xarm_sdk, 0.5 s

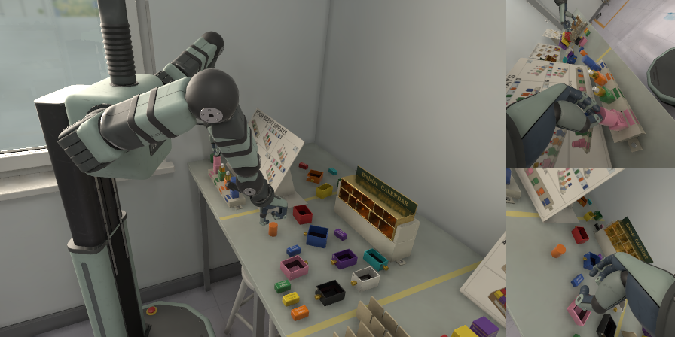R 446 -27 128, -1 -1 -100, 70 72 -1, 12, tips 14 22 91, 14 57 91, 6 37 63, -8 34 56. L 188 446 114, 0 0 -100, -71 70 0, 2, tips 13 -32 103, 19 -47 105, 5 -47 104, -9 -34 55. Base. Camera 465 -818 708, -9 88 -46, 99 11 2
right.set_servo_cartesian([446.2, -26.5, 128.5, -179.6, 0.0, 135.9])
right.set_gripper_position(127)
right.move_thumb(14.3, 22.0, 90.8)
right.move_index(14.5, 56.5, 91.4)
right.move_middle(5.6, 36.8, 62.7)
right.move_ring(-8.2, 34.0, 55.5)
left.set_servo_cartesian([188.4, 446.4, 114.1, -180.0, 0.0, -134.7])
left.set_gripper_position(22)
left.move_thumb(13.2, -32.4, 103.4)
left.move_index(19.4, -46.8, 104.5)
left.move_middle(5.0, -47.4, 104.3)
left.move_ring(-8.6, -33.8, 54.9)
base.move(0.0, 0.0, 0.0)

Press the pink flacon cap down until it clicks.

right.set_servo_cartesian([446.8, -26.4, 128.1, -179.5, 0.0, 135.9])
right.set_gripper_position(126)
right.move_thumb(14.4, 21.3, 91.1)
right.move_index(14.3, 57.0, 91.5)
right.move_middle(5.6, 36.8, 62.8)
right.move_ring(-8.2, 33.9, 54.9)
left.set_servo_cartesian([188.2, 447.0, 100.7, -180.1, 0.0, -134.7])
left.set_gripper_position(0)
left.move_thumb(13.3, -39.5, 101.3)
left.move_index(18.8, -44.4, 104.2)
left.move_middle(5.1, -44.9, 103.3)
left.move_ring(-8.3, -33.9, 50.1)
base.move(0.0, -0.1, 0.0)
